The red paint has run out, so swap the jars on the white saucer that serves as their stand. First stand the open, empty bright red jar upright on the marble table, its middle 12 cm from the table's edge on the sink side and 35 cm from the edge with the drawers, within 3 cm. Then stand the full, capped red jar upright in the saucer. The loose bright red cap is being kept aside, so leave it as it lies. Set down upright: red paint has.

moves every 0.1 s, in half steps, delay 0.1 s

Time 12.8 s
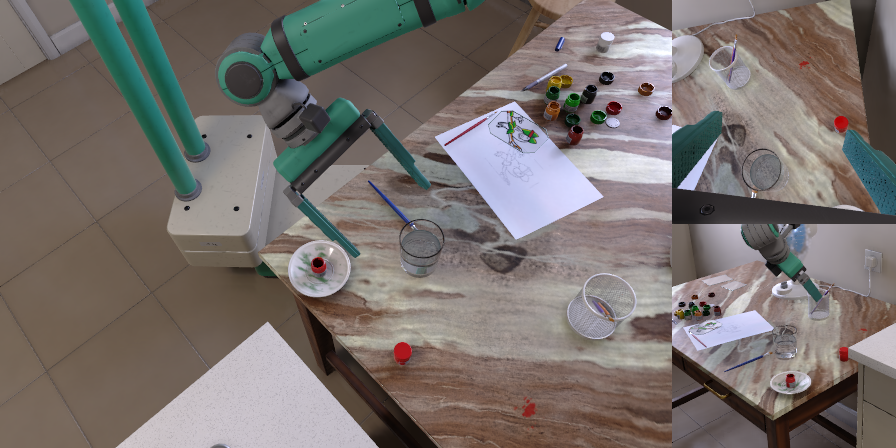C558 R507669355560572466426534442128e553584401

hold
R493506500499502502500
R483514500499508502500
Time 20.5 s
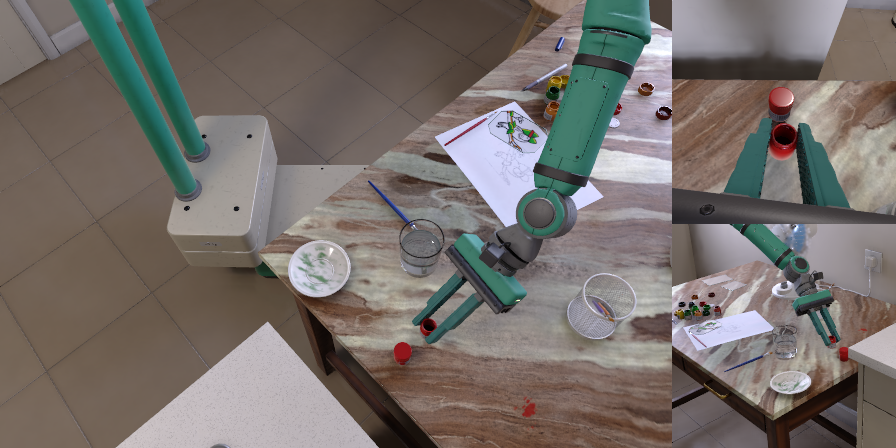C558 R521725333437567461447500585026e588616432

R498520499
R500526500500500500500
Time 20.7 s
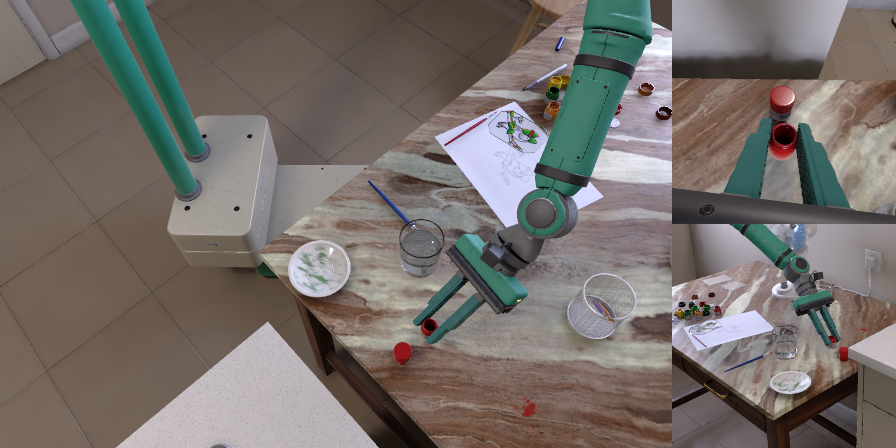C558 R520727332437567462448499585026e587618432

R502524501
R504518501
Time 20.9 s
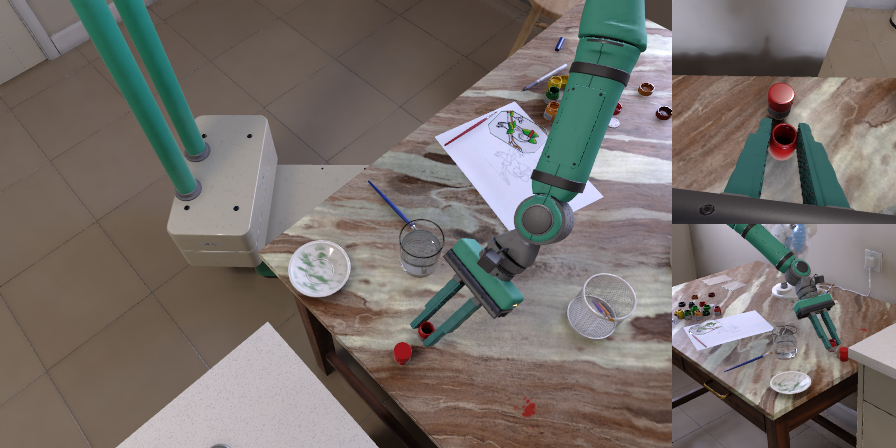C558 R520730333437567461448500585026e587620432

R503512500
hold
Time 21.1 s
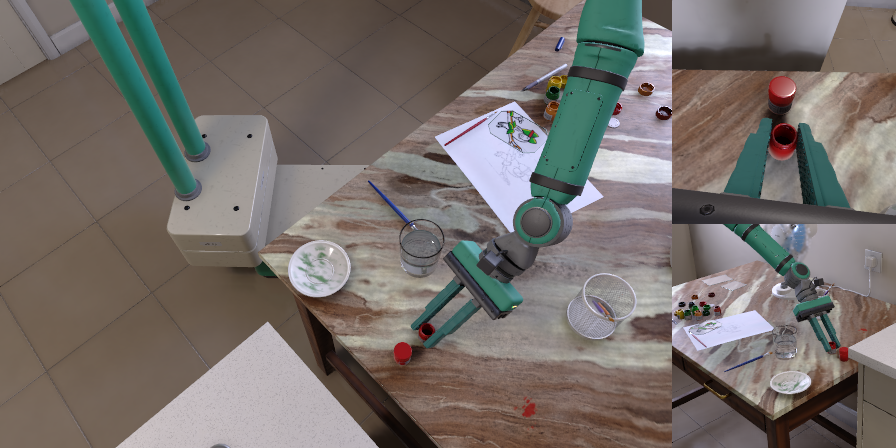C558 R521731333437567461448500585026e587622432

hold
R500500500
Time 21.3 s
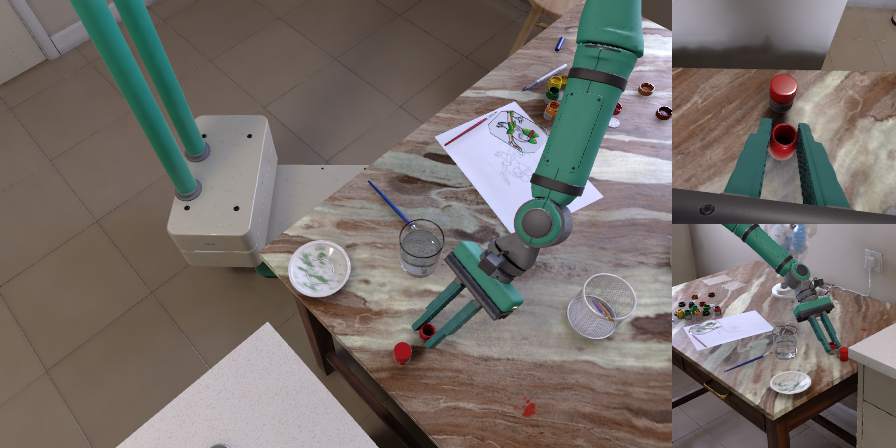C558 R521731333437567461447500585026e587622432

hold
hold
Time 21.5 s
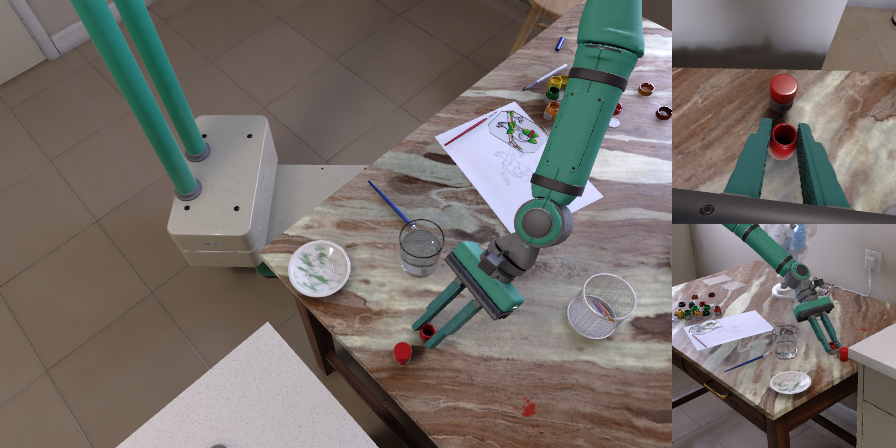C558 R521731333437567461448500585026e587621432

hold
hold
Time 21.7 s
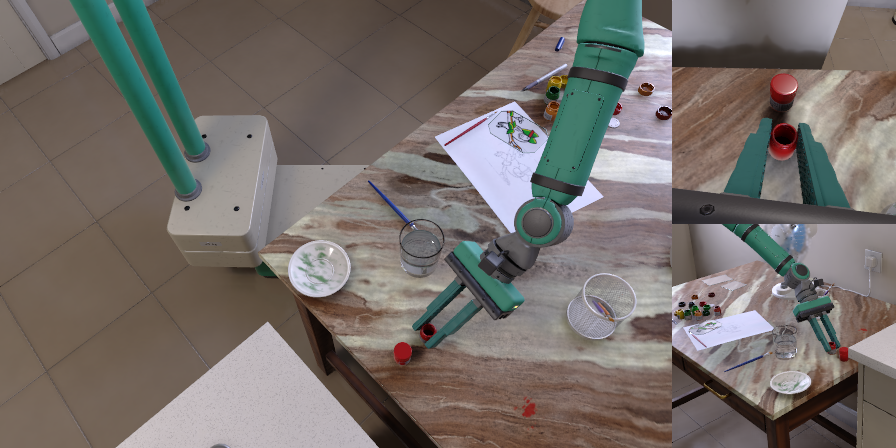C558 R521731333437567461447500585026e587622432

hold
R497500500500500500526
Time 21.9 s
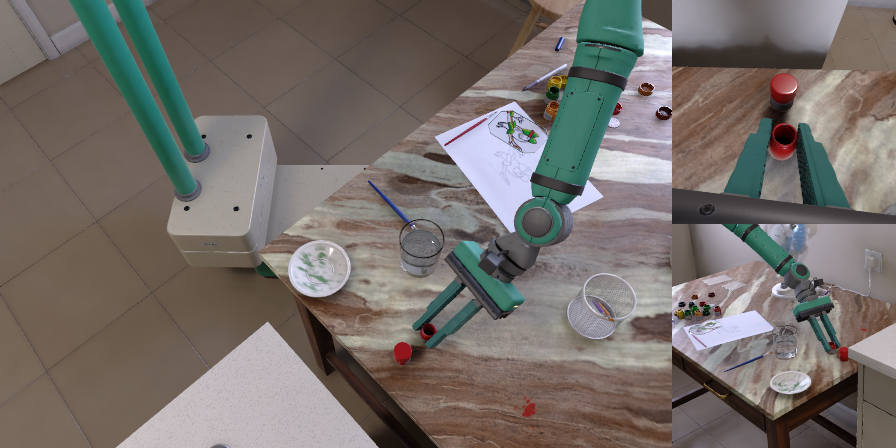C558 R521731333437567461447500585026e587622432

hold
R498500499
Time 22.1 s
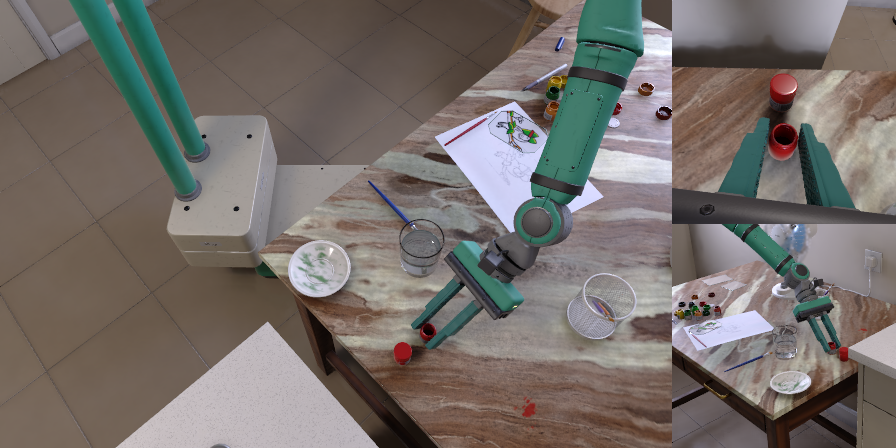C558 R521731333437567461447500585052e587622432

hold
R500498500
